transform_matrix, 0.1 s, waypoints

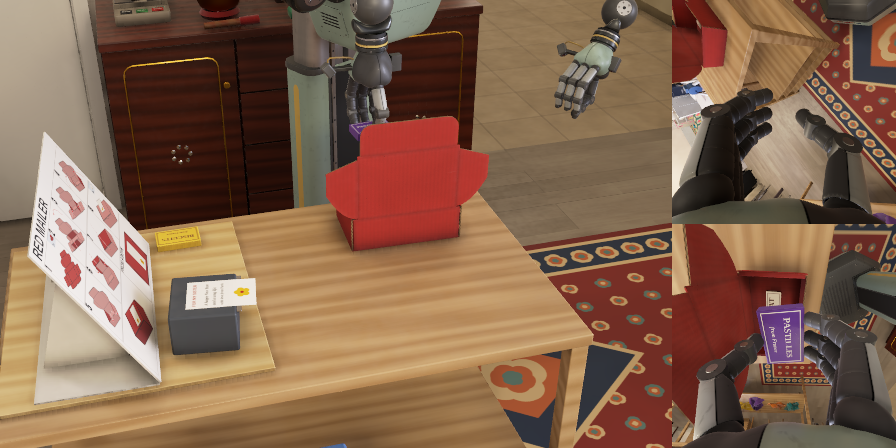R 360 -303 222, 0 -1 -100, -93 37 -1, 45, tips 0 -33 145, 23 30 146, 0 30 147, -23 30 147. L 458 210 134, 5 -64 -77, -7 76 -64, 27, tips 0 23 145, 23 -21 147, 0 -21 146, -23 -21 146. Base. Camera 1525 -1365 934, -66 55 -51, 65 76 -2
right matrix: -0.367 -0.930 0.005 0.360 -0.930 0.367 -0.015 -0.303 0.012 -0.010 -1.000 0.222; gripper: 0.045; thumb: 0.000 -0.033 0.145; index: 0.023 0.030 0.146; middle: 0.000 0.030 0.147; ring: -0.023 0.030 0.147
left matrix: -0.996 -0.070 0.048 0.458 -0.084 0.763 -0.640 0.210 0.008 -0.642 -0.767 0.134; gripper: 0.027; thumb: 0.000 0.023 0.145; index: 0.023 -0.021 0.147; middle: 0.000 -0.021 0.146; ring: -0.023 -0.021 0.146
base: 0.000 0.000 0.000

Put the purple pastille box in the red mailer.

right matrix: -0.437 -0.900 0.007 0.407 -0.900 0.437 -0.004 -0.238 0.000 -0.008 -1.000 0.217; gripper: 0.031; thumb: 0.000 -0.023 0.143; index: 0.023 0.024 0.145; middle: 0.000 0.025 0.146; ring: -0.023 0.024 0.146
left matrix: -0.997 -0.066 0.046 0.458 -0.080 0.759 -0.646 0.210 0.007 -0.648 -0.762 0.133; gripper: 0.026; middle: 0.000 -0.021 0.147; ring: -0.023 -0.022 0.147
